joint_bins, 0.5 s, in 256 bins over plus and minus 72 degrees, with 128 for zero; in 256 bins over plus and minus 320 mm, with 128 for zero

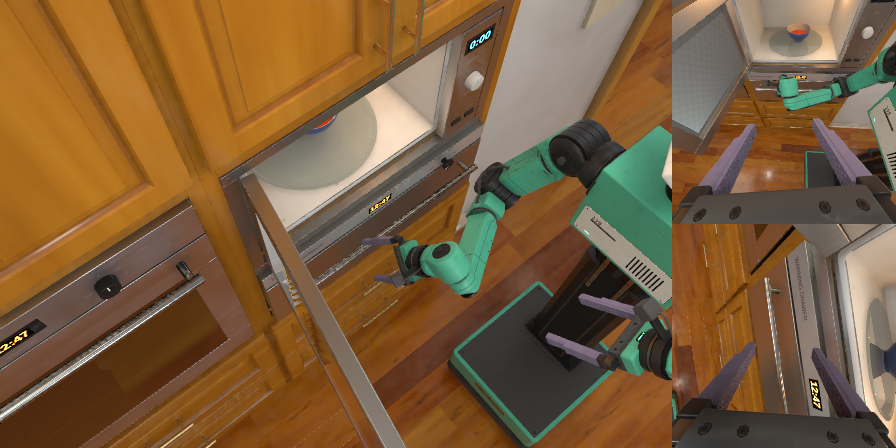R joints 8 27 -23 111 -20 -104 -156, 457 -362 1065, 31 -66 -68, -23 -75 62, 80. L joints 80 46 -39 101 -66 90 -21, 378 34 1403, 9 -75 -66, -99 -14 2, 80. Torso joints 928. Camera 849 76 2362, -26 -39 -88, -79 61 -4

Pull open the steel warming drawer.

130 127 128 127 130 127 125 255 128 128 128 128 128 128 128 255 128
